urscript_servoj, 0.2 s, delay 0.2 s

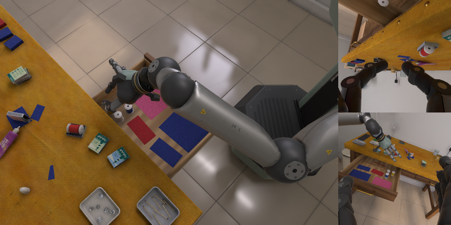R joints 7 54 36 138 -65 15 156, 469 -222 423, 60 78 -18, 77 -51 37, 126, tips 0 -75 145, 23 74 147, 0 74 147, -23 74 147. L joints 60 29 -40 81 -58 -48 0, 794 172 217, 74 -13 -66, 14 99 -4, 20, tips 0 20 145, 23 -102 129, 0 -18 147, -23 -103 128. Torso joints 535. Camera 600 525 841, 2 -43 -90, -100 -1 -2
servoj([0.1163, 0.9344, 0.6237, 2.4100, -1.1356, 0.2576, 2.7253]) # right
rq_move(0) # right
set_thumb([0.000, -0.075, 0.145]) # right
set_index([0.023, 0.074, 0.147]) # right
set_middle([0.000, 0.074, 0.147]) # right
set_ring([-0.023, 0.074, 0.147]) # right
servoj([1.0432, 0.5004, -0.7053, 1.4084, -1.0198, -0.8399, 0.0030]) # left
rq_move(214) # left
set_thumb([0.000, 0.020, 0.145]) # left
set_index([0.023, -0.102, 0.129]) # left
set_middle([0.000, -0.018, 0.147]) # left
set_ring([-0.023, -0.103, 0.128]) # left
set_torso([0.535])

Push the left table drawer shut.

servoj([0.9585, 0.3805, -0.7730, 1.5674, -1.0602, -1.0615, 0.1864]) # left
set_index([0.023, -0.102, 0.130]) # left
